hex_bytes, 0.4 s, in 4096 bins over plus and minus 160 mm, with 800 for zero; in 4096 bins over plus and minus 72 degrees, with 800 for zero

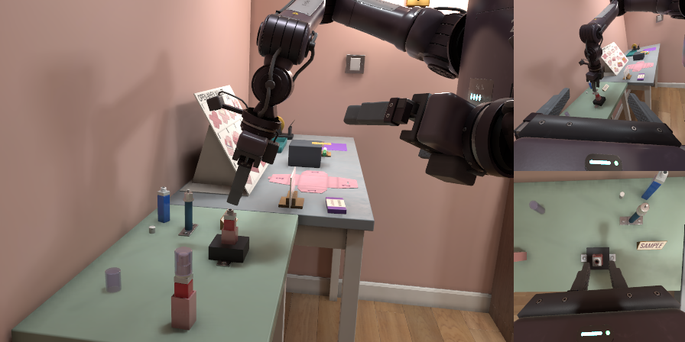R -31 242 807, -29 96 3, 9 -1 100, 34. L 162 81 531, -42 13 90, 86 37 35, 110. Base. Camera 359, 1 24 97, 100 -3 0

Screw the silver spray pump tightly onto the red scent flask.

A30A0A7DE83C75A676A6C7FF7FE805800800800000800800800
